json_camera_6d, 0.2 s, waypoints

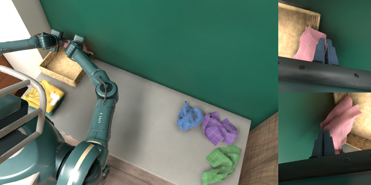R -320 -268 1236, -9 -35 93, -39 88 29, 2. L -429 -298 1279, 9 -27 96, 36 -89 -29, 4. Base. Camera 1911, 5 -48 -88
{"right": {"position": [-0.320, -0.268, 1.236], "rotation": [0.917, 0.335, 0.214, -0.387, 0.876, 0.287], "gripper": 0.002}, "left": {"position": [-0.429, -0.298, 1.279], "rotation": [-0.927, -0.374, -0.022, 0.364, -0.886, -0.288], "gripper": 0.004}, "base": [0.000, 0.000, 0.000]}

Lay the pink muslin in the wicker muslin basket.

{"right": {"position": [-0.320, -0.268, 1.236], "rotation": [0.917, 0.336, 0.214, -0.388, 0.876, 0.288], "gripper": 0.000}, "left": {"position": [-0.429, -0.297, 1.279], "rotation": [-0.927, -0.374, -0.022, 0.364, -0.886, -0.288], "gripper": 0.006}, "base": [0.000, 0.000, 0.000]}
